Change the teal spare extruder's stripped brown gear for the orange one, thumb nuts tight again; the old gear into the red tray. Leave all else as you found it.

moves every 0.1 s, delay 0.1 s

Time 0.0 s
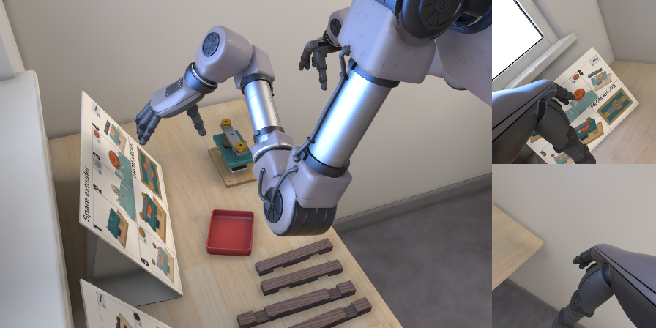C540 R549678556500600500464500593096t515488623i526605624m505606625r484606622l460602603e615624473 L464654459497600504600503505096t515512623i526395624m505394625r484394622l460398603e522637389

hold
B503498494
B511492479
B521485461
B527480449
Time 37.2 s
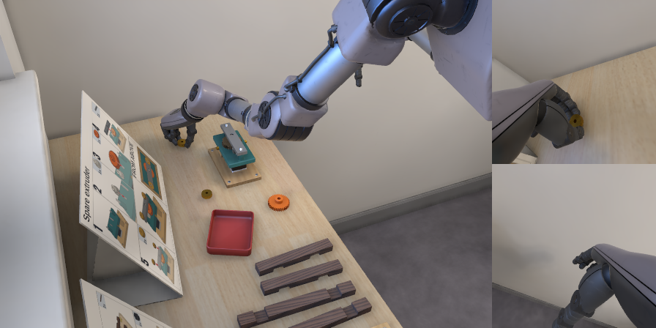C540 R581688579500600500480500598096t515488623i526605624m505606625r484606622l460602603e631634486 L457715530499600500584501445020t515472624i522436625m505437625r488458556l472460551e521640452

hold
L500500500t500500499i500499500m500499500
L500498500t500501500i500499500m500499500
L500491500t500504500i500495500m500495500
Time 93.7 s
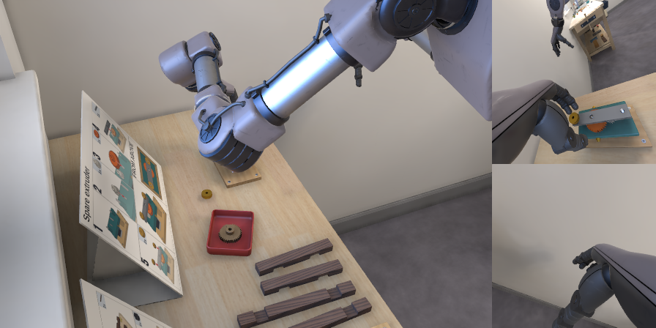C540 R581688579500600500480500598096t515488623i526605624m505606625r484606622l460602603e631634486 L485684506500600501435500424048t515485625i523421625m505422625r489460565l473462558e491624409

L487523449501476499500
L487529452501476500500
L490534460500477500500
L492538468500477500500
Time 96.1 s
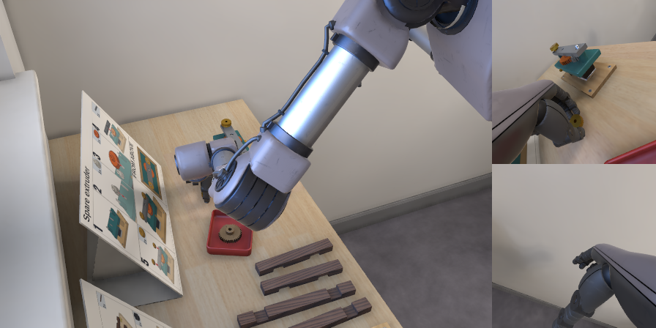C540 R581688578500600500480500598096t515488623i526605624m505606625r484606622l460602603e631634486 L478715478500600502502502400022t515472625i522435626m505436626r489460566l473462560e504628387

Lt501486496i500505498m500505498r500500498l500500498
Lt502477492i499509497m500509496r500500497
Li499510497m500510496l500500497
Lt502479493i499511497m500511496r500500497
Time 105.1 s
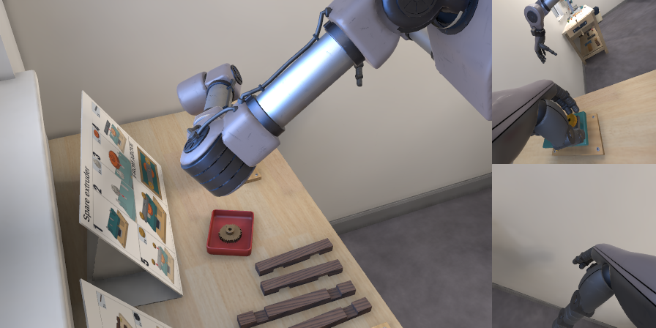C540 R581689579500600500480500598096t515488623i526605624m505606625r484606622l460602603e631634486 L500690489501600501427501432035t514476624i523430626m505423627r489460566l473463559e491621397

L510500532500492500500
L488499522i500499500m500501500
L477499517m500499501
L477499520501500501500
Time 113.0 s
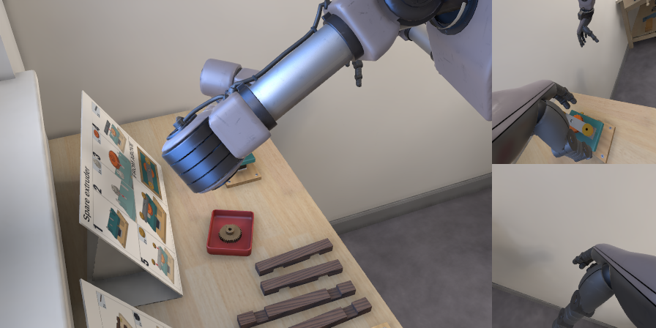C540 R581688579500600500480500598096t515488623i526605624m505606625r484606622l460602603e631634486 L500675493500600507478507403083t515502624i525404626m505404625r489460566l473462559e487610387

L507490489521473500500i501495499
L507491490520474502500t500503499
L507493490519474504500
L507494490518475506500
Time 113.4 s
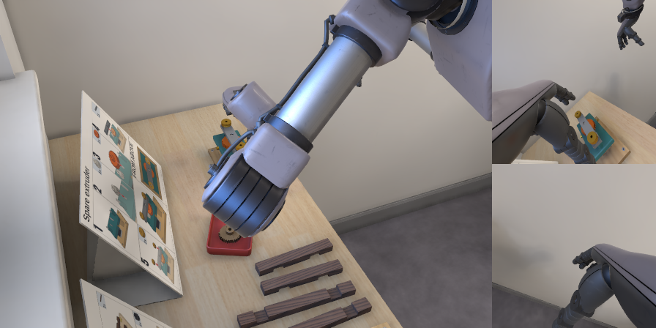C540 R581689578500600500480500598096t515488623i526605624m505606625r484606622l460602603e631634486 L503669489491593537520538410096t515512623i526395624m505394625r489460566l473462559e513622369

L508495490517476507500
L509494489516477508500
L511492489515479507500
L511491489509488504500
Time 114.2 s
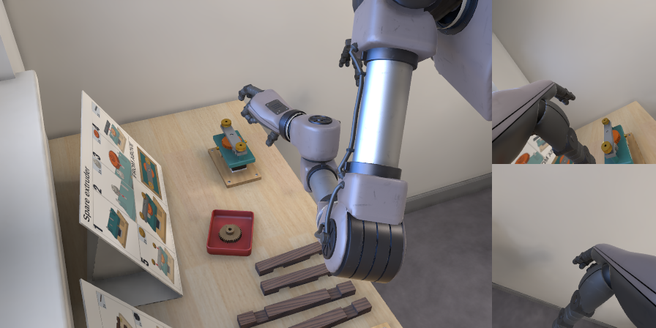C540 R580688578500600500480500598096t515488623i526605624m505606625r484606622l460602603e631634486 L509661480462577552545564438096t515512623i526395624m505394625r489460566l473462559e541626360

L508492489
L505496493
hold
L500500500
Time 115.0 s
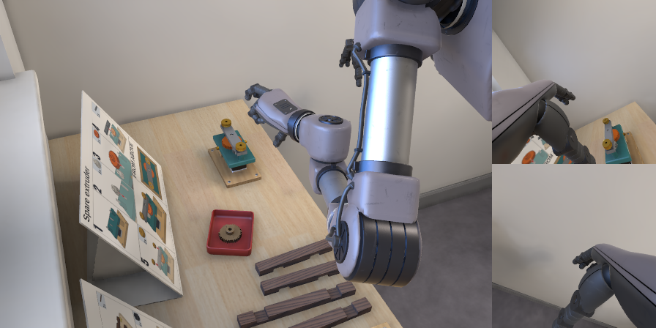C540 R581688578500600500480500598096t515488623i526605624m505606625r484606622l460602603e631634486 L512659477462577552545564438096t515512623i526395624m505394625r489460566l473462559e543623357

hold
hold
hold
hold
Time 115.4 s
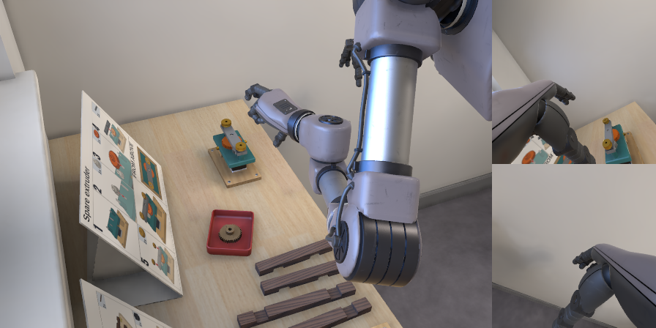C540 R581688578500600500480500598096t515488623i526605624m505606625r484606622l460602603e631634486 L512659477462577552545564438096t515512623i526395624m505394625r489460566l473462559e543623357

done
